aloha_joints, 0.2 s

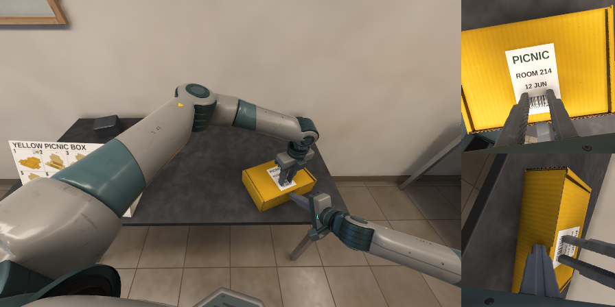R joints 49 53 -90 123 0 -40 -24, 562 -125 65, 65 50 -57, 45 35 82, 0. L joints 86 1 -107 76 89 -72 114, 614 -85 90, 1 1 -100, 62 -79 0, 30. Torso joints 761. Base. Head 15 46. Camera 133 19 707, 67 18 -72, 26 -97 0
[1.498, 0.020, -1.876, 1.332, 1.556, -1.259, 1.992, 0.23, 0.851, 0.920, -1.573, 2.153, -0.006, -0.705, -0.414, 0.00, 0.761, 0.000, 0.000, 0.000, 0.263, 0.803]

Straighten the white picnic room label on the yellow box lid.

[1.493, 0.016, -1.877, 1.341, 1.560, -1.251, 2.005, 0.23, 0.854, 0.916, -1.575, 2.149, -0.001, -0.706, -0.416, 0.00, 0.761, 0.000, 0.000, 0.000, 0.260, 0.803]
